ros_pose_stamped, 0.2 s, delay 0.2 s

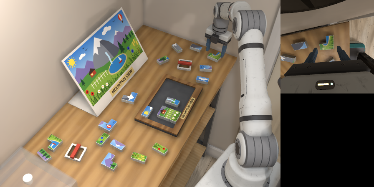R 500 -490 49, 0 1 -100, -100 -7 0, 67. Base. Camera -88 724 1136, 45 -52 -73, -75 -66 0
pose: {position: {x: 0.4998, y: -0.4903, z: 0.0486}, orientation: {x: -0.731, y: 0.683, z: 0.004, w: 0.001}}
gripper: {position: 0.0666}
base: {forward: 0.0000, left: 0.0000, turn_left: 0.000}

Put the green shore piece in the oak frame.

pose: {position: {x: 0.5001, y: -0.4901, z: 0.0463}, orientation: {x: -0.731, y: 0.683, z: 0.002, w: 0.000}}
base: {forward: 0.0002, left: 0.0000, turn_left: 0.000}
